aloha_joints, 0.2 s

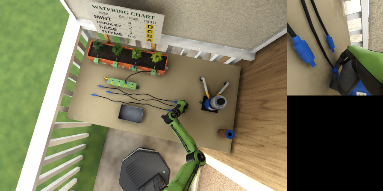R joints -4 54 88 -86 37, 348 -631 2, -49 -45 -75, 66 -75 1, 2, tips 18 35 106, 20 59 108, 6 44 67, -10 41 59. Torso joints 657. Base. Camera 439 -331 1234, 13 -8 -99, -59 -81 -1
[-0.066, 0.938, 1.541, -1.495, 0.652, 0.02, 0.018, 0.035, 0.106, 0.020, 0.059, 0.108, 0.006, 0.044, 0.067, -0.010, 0.041, 0.059, 0.657, 0.000, 0.000, 0.000]

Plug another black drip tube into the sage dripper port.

[-0.087, 0.956, 1.569, -1.487, 0.717, 0.00, 0.019, 0.050, 0.097, 0.021, 0.043, 0.098, 0.007, 0.044, 0.065, -0.010, 0.042, 0.057, 0.657, 0.000, 0.000, 0.000]
